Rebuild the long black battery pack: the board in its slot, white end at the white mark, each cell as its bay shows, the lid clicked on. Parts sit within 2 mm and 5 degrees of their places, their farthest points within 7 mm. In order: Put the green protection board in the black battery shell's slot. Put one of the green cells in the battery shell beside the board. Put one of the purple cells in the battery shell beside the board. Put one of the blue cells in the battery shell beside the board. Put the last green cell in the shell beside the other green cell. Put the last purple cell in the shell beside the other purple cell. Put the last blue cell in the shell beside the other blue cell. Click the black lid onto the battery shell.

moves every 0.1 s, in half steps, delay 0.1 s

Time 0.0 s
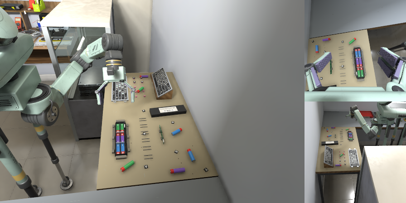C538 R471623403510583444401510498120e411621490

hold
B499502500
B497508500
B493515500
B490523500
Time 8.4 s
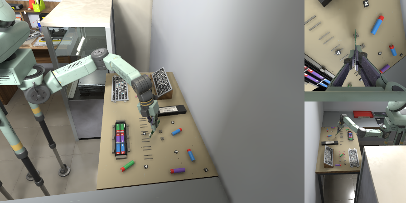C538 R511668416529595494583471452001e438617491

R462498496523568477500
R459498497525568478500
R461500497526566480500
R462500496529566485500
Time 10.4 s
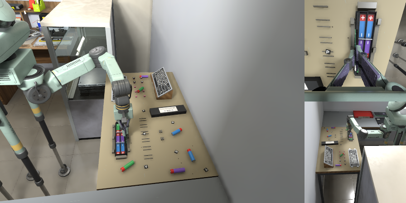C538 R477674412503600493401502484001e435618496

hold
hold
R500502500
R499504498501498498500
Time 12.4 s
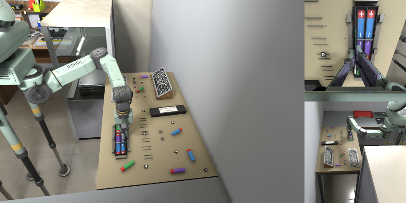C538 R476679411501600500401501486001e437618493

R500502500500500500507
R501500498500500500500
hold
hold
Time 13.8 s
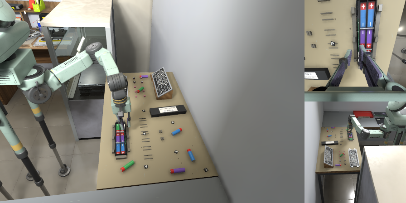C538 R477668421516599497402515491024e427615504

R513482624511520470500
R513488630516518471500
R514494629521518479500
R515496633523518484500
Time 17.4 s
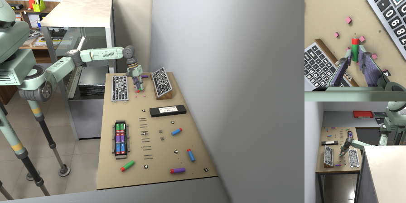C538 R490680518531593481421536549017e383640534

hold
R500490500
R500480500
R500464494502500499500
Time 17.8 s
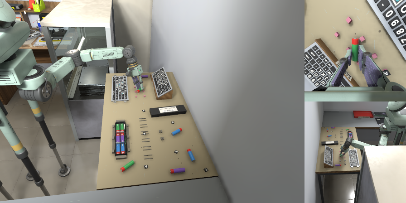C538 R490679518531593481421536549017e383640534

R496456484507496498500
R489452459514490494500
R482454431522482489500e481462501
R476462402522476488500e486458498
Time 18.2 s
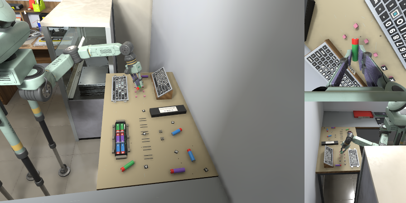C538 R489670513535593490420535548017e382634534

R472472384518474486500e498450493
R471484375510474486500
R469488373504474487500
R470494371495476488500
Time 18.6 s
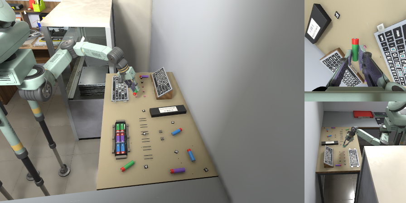C538 R483665488544589508415538537017e381625533

R469498373488478492500
R470502377480480497500
R470506377475480499500
R471512380473480501500
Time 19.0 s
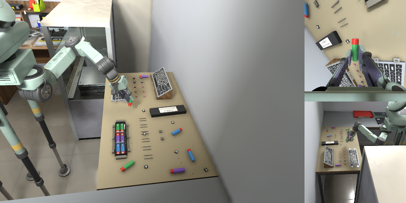C538 R477665462547588508413545520017e390619529

R474516385473480501500e568506473
R476520400477480502500e563508474
R480524415481480501500e561504469
R484526431487480501500
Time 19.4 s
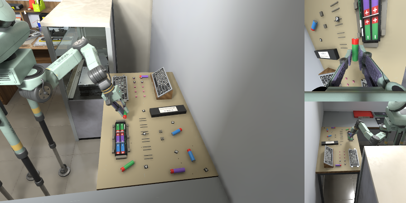C538 R471668440546589499411546499017e404618523

R488524447496482501500
R491520464504486501500
R496516478509488498500
R498508491
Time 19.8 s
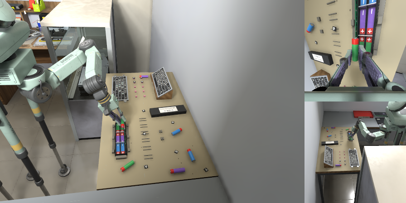C538 R469674429546588505412547487017e417615513

hold
hold
hold
R496506499502500501500
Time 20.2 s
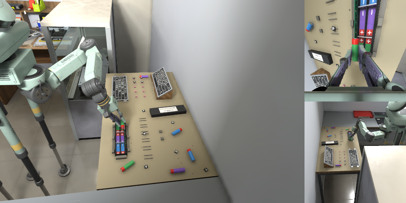C538 R469674429547588506413547487017e418615513

R492512500
R494516500
R496516501
R500512500
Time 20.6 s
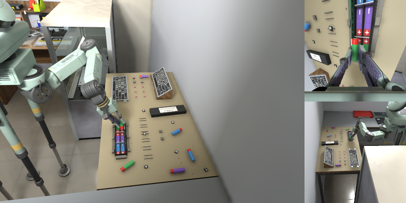C538 R468676429547588507413547487017e418615512

R500508500500500500510
R500504500500500500506
hold
hold
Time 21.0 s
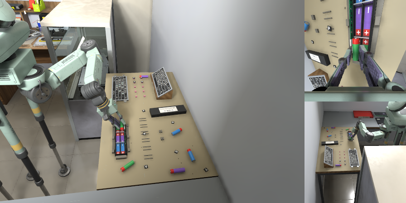C538 R468678429547588507413547487023e419616512

hold
hold
R494492500
R492486500501500504500
R499484496497500524500
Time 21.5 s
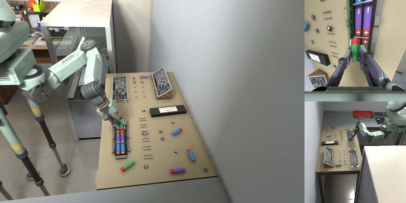C538 R468677429547588507413547487023e418615512

R510490493494500544488
R514494494493500548500
R510496494493500540478
R505496495495500524500
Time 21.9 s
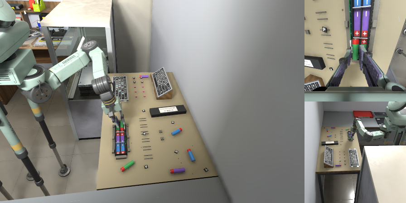C538 R469675428524597504404524486017e422616510

hold
hold
R499502502
R499508502
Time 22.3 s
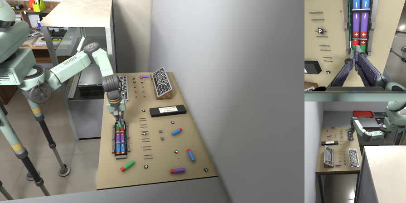C538 R469674428514599502402514486000e424618509

R500516500
R500518500
R500518500
R500520500
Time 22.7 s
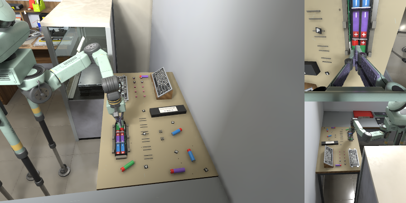C538 R469676428514599502402514486000e424619509

R502520499
R504518499
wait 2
R502508501
R500496500
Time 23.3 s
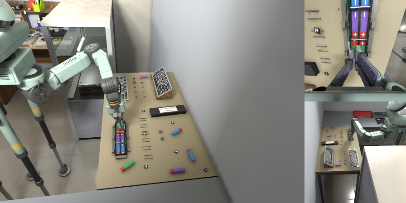C538 R469677428514599502402514486000e424619509

R500486500
R501476504501498498526
R503466519498492491500
R506462539497486482500
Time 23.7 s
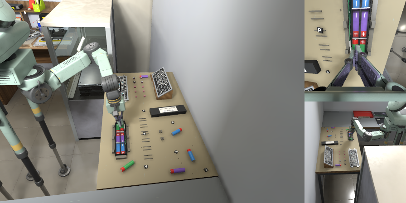C538 R469674428515599502402515484000e423618509

R513462566496476478500
R519466588496468478500e427500552
R523472610496462478500
R526478624495462480500
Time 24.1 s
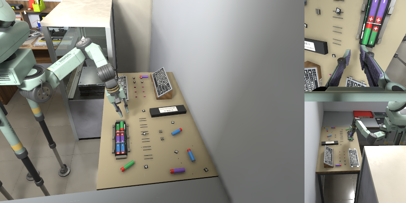C538 R473666446531595504412530463026e407616521

R527482632497460481500
R531486635497460481500
R531490633499460483500
R529494633498460485500
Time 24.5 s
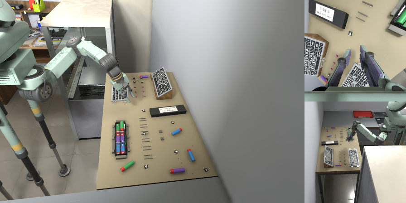C538 R479663474541590512431539440026e389619529

R531498633497460489500
R531500633496460491500
R532502631495460495500
R533504634496460499500
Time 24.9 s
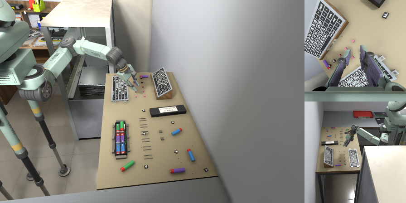C538 R484662498543588520451541423026e382621532

R533508634495460505500e517510499
R534510630496458507500
R534514630497458510500
R537516629499456512500
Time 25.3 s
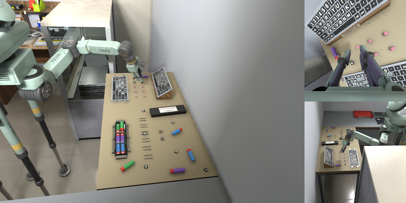C538 R491664526532591528474536411026e384623532

R533520613498456514500
R529522595500458515500
R524524577502460515500
R523524560503464518500
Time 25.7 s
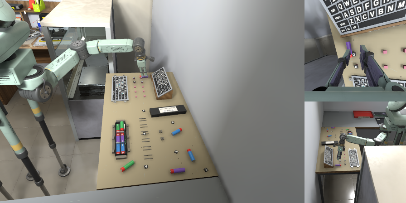C538 R497668549513594533499533406026e397623527

R517522536503474518500
R514516518504484516500
R507508506504492509500
hold
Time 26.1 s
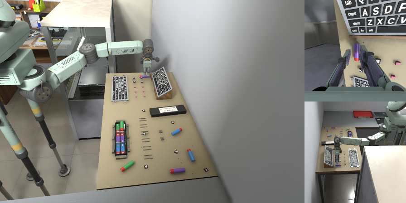C538 R500672557496594535511535407026e414624519

hold
hold
hold
hold
R500508500
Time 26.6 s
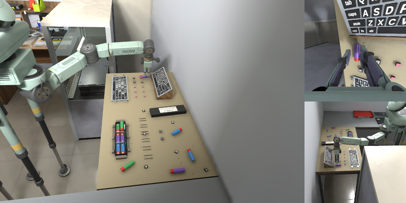C538 R500672557496593536511536407026e414624519

R499516502500498500500
R498526506
R498530506
R498528508
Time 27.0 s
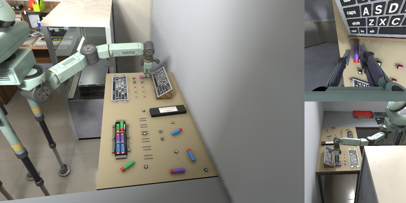C538 R499676557495593536512536408026e414626519

R498520506
R498512506
hold
hold
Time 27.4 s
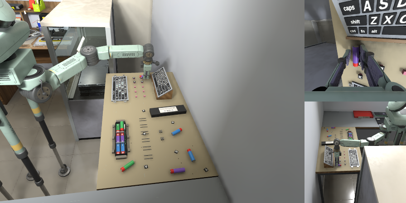C538 R499680559495593536512536408026e413628520

R500500500500500500474
hold
hold
hold
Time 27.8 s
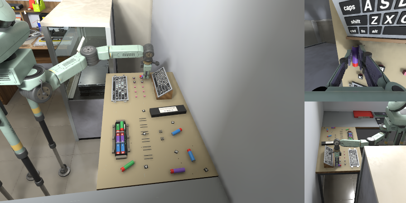C538 R499680559495593536512536408018e413628520

hold
hold
hold
hold
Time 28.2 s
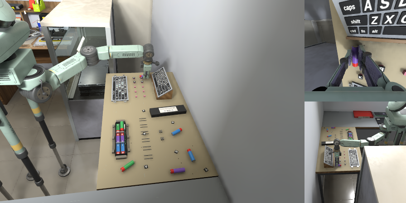C538 R499680559495593536512536408017e413628520

R499498502
R499496504
R500490506
R499482504
R497466497501502496500
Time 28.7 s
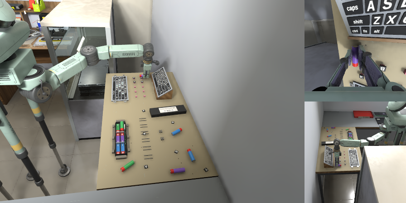C538 R499678560495593536512536407017e414627519

R494452486500506492500
R490450456498516485500
R485458419496524478500
R478466388497532474500e405494544
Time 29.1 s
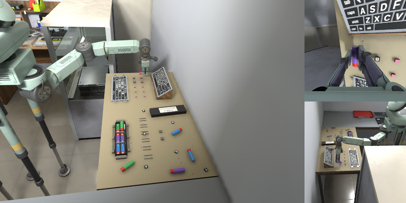C538 R497670553506593536508535407017e407623523

R475470368496538476500
R474478362498540479500
R474484364499540481500
R475490368500538484500
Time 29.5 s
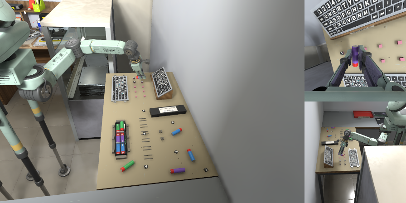C538 R492664527530590531489535407017e389622530

R475492366499540487500
R477494367500538494500
R477498367501538496500
R478500363502538501500
